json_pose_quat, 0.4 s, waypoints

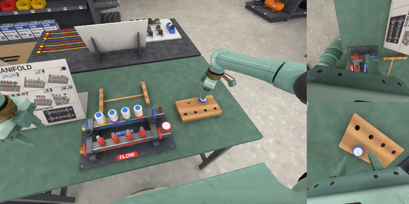R 506 -388 88, 1 0 -100, -70 72 -1, 59. L 371 301 222, 0 1 -100, 96 -27 0, 47. Base. Camera 106 -17 630, 59 -14 -79, -23 -97 0
{"right": {"position": [0.506, -0.388, 0.088], "rotation": [0.005, -0.377, 0.926, -0.002], "gripper": 0.059}, "left": {"position": [0.371, 0.301, 0.222], "rotation": [0.002, -0.798, -0.603, -0.002], "gripper": 0.047}, "base": [0.000, 0.000, 0.000]}

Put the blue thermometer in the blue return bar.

{"right": {"position": [0.507, -0.387, 0.078], "rotation": [0.007, -0.375, 0.927, -0.001], "gripper": 0.052}, "left": {"position": [0.371, 0.301, 0.223], "rotation": [0.008, -0.801, -0.599, -0.003]}}
